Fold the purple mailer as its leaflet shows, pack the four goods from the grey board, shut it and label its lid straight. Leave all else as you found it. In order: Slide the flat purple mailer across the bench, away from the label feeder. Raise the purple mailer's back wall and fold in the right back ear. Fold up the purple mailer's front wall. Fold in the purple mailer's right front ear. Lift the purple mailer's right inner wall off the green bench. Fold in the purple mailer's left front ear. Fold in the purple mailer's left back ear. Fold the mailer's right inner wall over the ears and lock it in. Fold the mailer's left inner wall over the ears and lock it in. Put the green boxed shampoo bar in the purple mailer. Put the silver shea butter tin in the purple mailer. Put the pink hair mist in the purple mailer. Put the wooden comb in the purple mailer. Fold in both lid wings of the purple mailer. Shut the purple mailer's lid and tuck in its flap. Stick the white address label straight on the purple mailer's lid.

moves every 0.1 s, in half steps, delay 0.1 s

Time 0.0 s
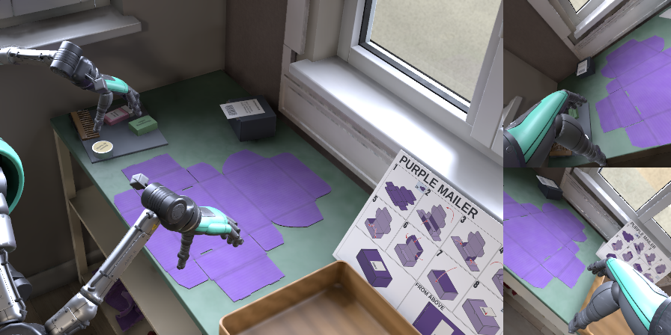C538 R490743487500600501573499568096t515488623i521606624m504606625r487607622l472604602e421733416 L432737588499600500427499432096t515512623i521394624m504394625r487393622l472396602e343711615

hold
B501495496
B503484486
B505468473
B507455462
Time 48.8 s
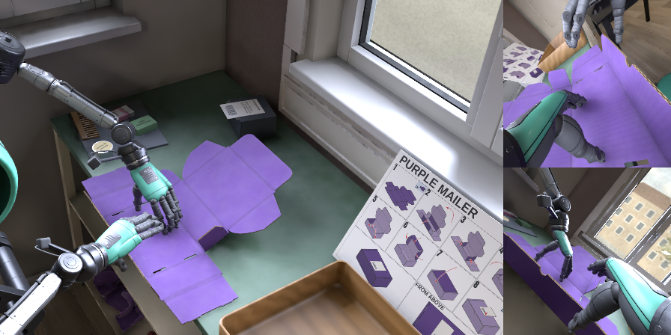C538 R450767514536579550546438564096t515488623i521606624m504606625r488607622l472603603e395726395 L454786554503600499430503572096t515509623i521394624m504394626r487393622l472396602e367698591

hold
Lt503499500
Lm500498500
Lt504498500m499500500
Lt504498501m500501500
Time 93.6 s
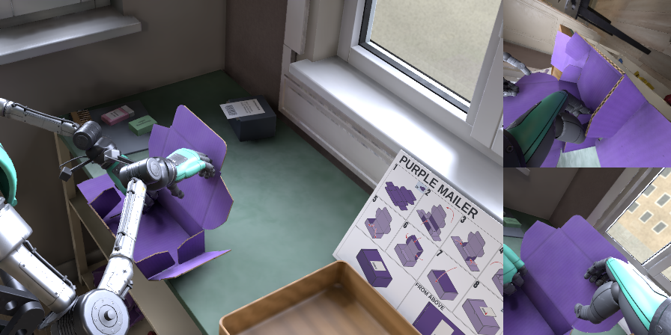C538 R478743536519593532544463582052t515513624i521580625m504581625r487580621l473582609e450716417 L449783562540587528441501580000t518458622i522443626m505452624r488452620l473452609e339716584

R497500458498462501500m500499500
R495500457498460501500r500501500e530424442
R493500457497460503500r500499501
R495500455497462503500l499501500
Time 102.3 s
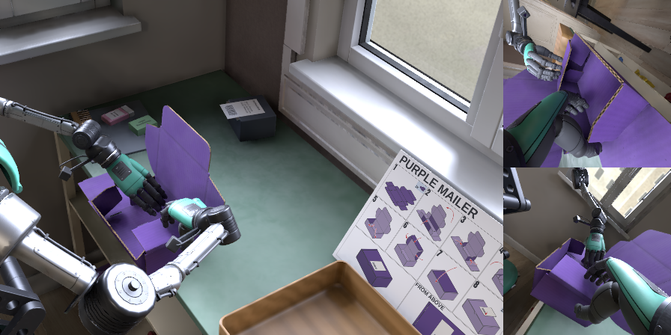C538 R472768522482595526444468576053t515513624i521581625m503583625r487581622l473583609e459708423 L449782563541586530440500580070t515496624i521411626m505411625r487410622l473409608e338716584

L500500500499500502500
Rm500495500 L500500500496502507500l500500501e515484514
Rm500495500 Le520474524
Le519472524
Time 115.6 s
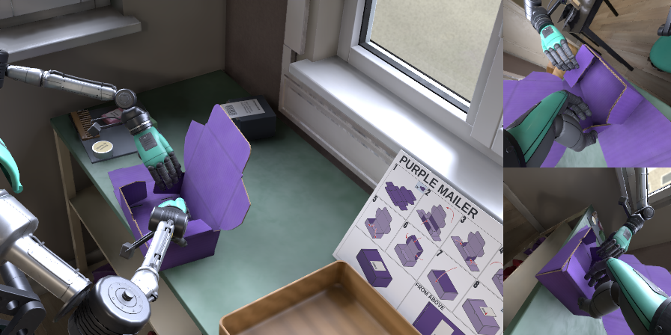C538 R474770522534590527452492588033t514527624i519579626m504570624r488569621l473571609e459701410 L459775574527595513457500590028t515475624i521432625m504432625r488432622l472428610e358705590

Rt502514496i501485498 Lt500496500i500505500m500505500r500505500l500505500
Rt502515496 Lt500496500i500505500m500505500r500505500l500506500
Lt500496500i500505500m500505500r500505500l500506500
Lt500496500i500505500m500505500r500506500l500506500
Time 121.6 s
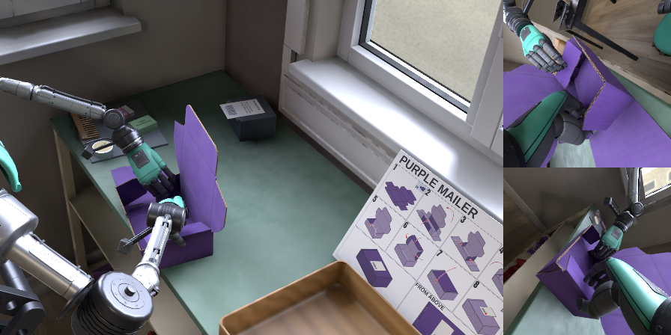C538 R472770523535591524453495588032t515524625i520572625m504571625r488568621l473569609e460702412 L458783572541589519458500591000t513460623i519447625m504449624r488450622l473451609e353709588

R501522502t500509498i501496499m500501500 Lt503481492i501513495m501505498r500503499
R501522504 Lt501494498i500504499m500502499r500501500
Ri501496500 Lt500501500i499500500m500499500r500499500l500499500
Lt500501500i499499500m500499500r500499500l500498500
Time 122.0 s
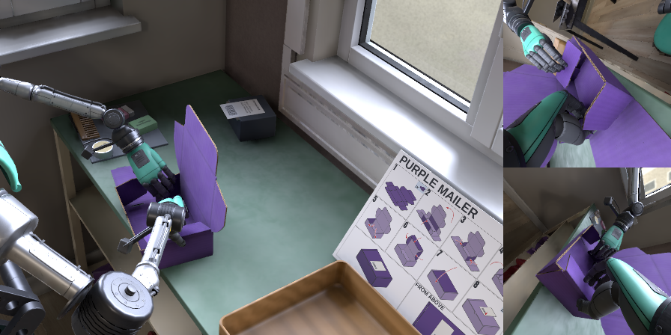C538 R472770523535591524453495588033t515523624i520571624m504571625r488568621l473569609e460702413 L458783572541589519458500591000t513461623i520446626m504448625r487450622l473451609e353709588

L501504504t500501500i500498500m500498500r500498500l500497500
L498504506497500503500t500501500i500497500m500497500r500497500l500497500
L498500506t501506500i500493499m500491500r500492500l500492500
L497496505t501512501i500488500m500487501r500483500l498485501
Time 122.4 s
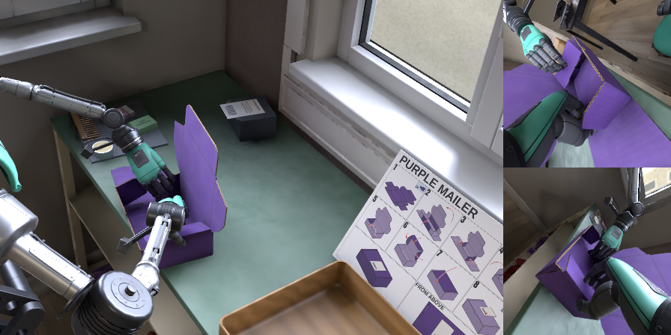C538 R472770524535591524453495588033t515523624i519571625m504572625r488568621l473569609e460702413 L457783573540590518458500591004t513463623i519444626m504445624r487447622l473447609e352709588

L482490497497502510500t502511501i501490500r500487500l499486501
L466488487493504519500t501506500r500492500l499490500
L460486481490504522500t501501500i501498500l501495500
L460488481490504522500
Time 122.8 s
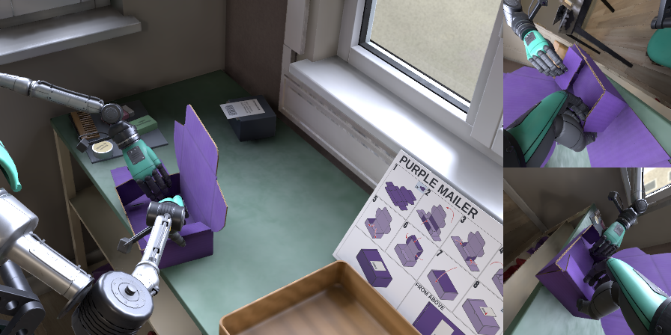C538 R472770524535591524453495588033t515523624i519572625m504572625r488568621l473569609e460702413 L452781571533593515460500591026t514474624i520433625m504433626r487433622l472432609e351707590

L475492487i501500500
R503520497 L489496495
R503520497496500499500 L498500499499500502500t502498501
hold
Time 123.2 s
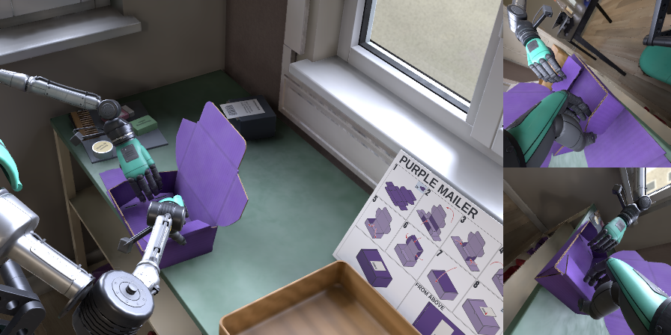C538 R472770524535591524452495588033t512524624i520573625m504572625r488568621l473569609e460702413 L447779569526596511461500592027t513475624i521433625m504433626r487432622l473430610e349706591

Lt503498500
hold
L502496501i500499500m500499500r500499500l500499500
L506462502t503506500i500493500m500493500r500493500l500494500
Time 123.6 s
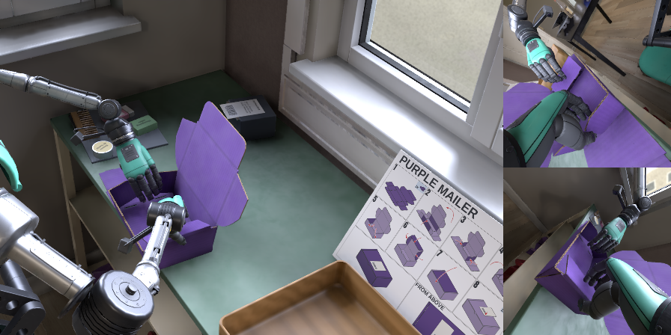C538 R472770524535591524452495588033t512524624i520572625m504572625r488568621l473569609e460702413 L447779569525596511461500592026t514474625i521433625m504433626r487432622l473430610e349706591

L509422505500498500500t503513500i500488500m500488500r500488500l500488500
L507418506498488501500t502519500i500484500m500484500r501487500l500485500
L503442505493476502500t499518500i500483500m500483500r501485500l501487499
L501472502491468502500t498517500i500483500m500482500r500482500l501488498e482482512
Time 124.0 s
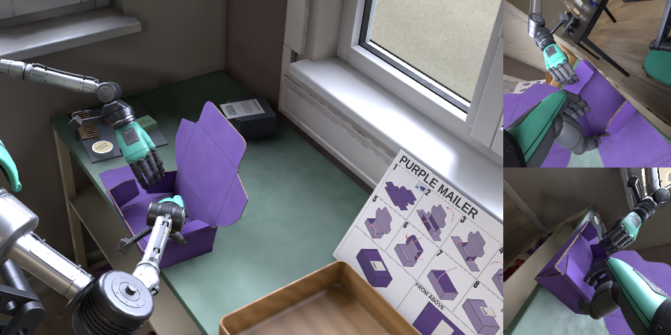C538 R472770524535590524452495588033t512524624i520573625m504572625r488568621l473569609e460702413 L448766569524596511456501590056t517489625i521418626m504418626r488419622l472415610e348701594

L503488503493464502500t498516500i500483500m500482500r500483499l500488496
L503498503493462504500r500487499l499489496
L503498503491460502500l499492497
L503498503491460502500
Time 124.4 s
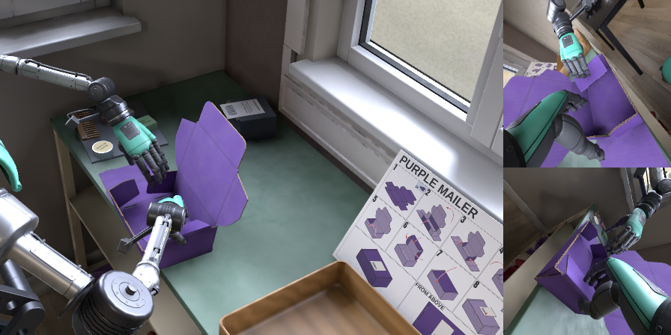C538 R472770524535591524452495588033t512524624i520573625m504572625r488568621l473569609e460702413 L448763570519597512434504575094t515507624i521398626m504399626r488399622l472401605e344699596

L503498503493462502500
L503498503493462504500
L503498505493462504500
L503498505491462502500
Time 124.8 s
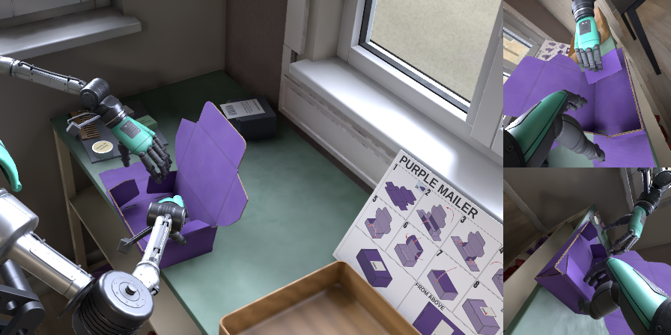C538 R472770524535591524452495588033t512524624i520573625m504572625r488568621l473569609e460702413 L448762570514598511416506554095t515508624i521398626m504398626r488398621l472399604e342699596

L503500505491462502500
L501500502493462502500
L503498503493462502500
L503498503491462502500
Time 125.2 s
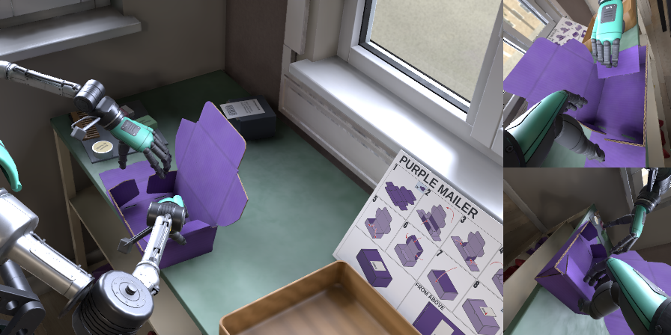C538 R472770524535591524452495588033t512524624i520572625m504572625r488568621l473569609e460702413 L448762571510599510405507529095t515508624i521398626m504398626r488398621l472399604e340701595

L503500505491462504500
L503502503493462504500
L503502503493462502500
L504504501493462502500
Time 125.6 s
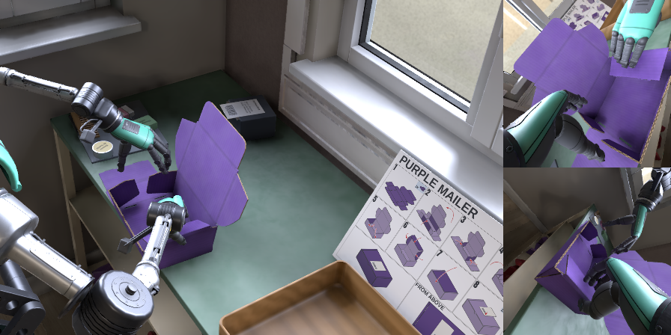C538 R472770524535591524452495588033t512524624i520572625m504572625r488568621l473569609e460702413 L448762571506600506400506502095t515508624i521398626m504398626r488398621l472399604e340704593

L504504501493462502500
L504504501493462502500
L503504503493464502500
L501504502495476503500
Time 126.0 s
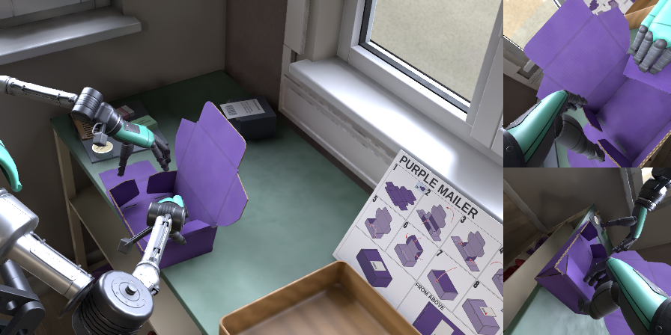C538 R472770524535591524452495588033t512524624i520573625m504572625r488568621l473569609e460702413 L448762571504600502403504475095t515508624i521398626m504398626r488398621l472399604e341709590

L501504502498490501500
hold
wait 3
L504500501
L504502501
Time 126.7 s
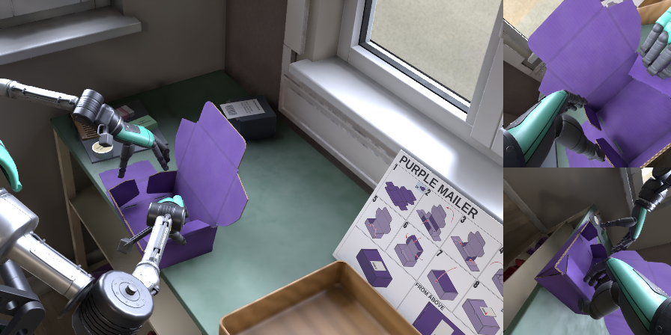C538 R472770524535591524452495588033t512524624i520573625m504572625r488568621l473569609e460702413 L448762571503600501406503467095t515508624i521398626m504398626r488398621l472399604e342710589

L504502501
hold
hold
L499510504499496502500
L496518507499492502500e498498499
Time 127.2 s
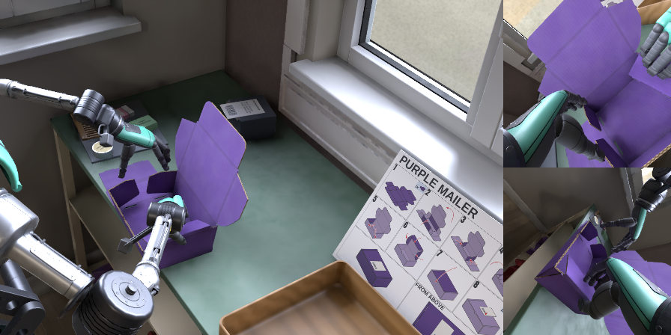C538 R472770524535591524452495588033t512524624i520573625m504572625r488568621l473569609e460702413 L449763571503600501406503467095t515508624i521398626m504398626r488398621l472399604e342710589

L496522507e498500499
L500518506
L499516502
R503518495498500501500 L502512501
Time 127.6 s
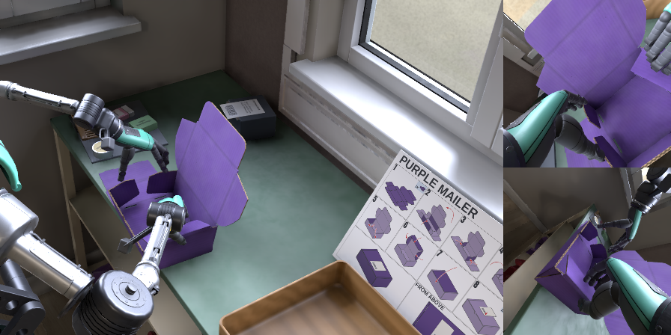C538 R472770524535590524452495588033t512524624i520572625m504572625r488568621l473569609e460702413 L448766572502600501407502464095t515508624i521398626m504398626r488398621l472399604e342711588

R503512495505500505500 L502512501
R503504495516500510500 L502510501
R502498494523500514500 L502506501
R502492494525500515500
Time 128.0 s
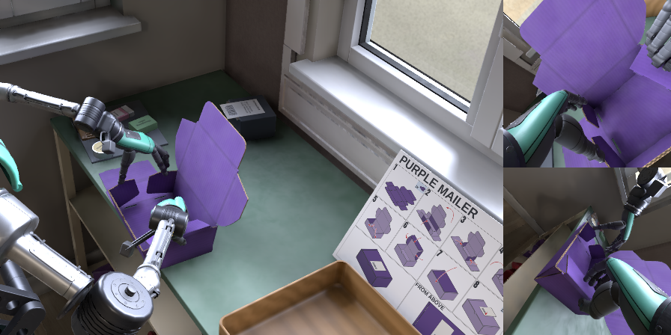C538 R473770524530590532452486587031t512526624i520572625m504572625r488568621l473569609e459701410 L448768572502600501407502464096t514509624i521398626m504398626r488398621l472399604e342711588

R502494499518500509500t503508499
Rt501505499 Lt501499501m501501500
Rt500503500i500499500
Rt500502500m500501501 Lt501497501i500498500m501500500l500498499
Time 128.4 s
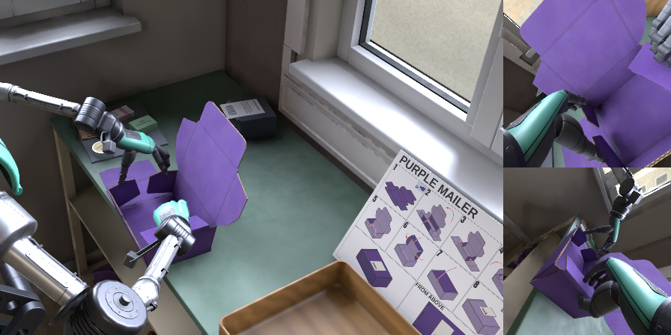C538 R473769523525588541453474585028t514528624i521571625m504572625r488568621l473569609e458702408 L448768572502600501407502464096t514509624i521398626m504397625r488398621l472399604e342711588

R500500500t500501500 Lt501492502i500501500m500501500l500500501
Ri501500500 Lt501487503i500504501m500503500
Lt501486502i500505501
Rt500501500i501501500 Lm500504501
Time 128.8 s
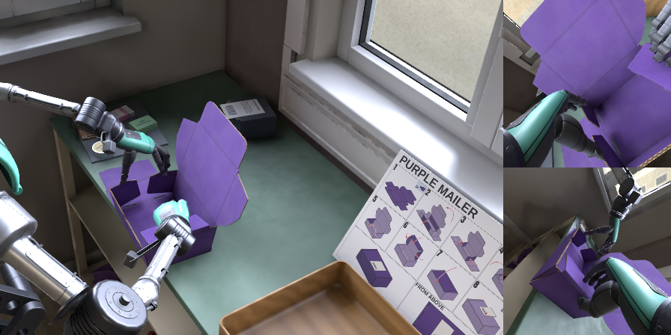C538 R473769523525588541453474585030t514526624i521571625m504573626r488568621l473569609e458702408 L448768572502600501407502464086t515501626i521404627m504397625r488398621l472400604e342711588

L498504499t500496501i500498500
Lt500502500i500495499
Rt501501500 Lt500505499i500494498m500502500
Lt500503499i500497499m500503500
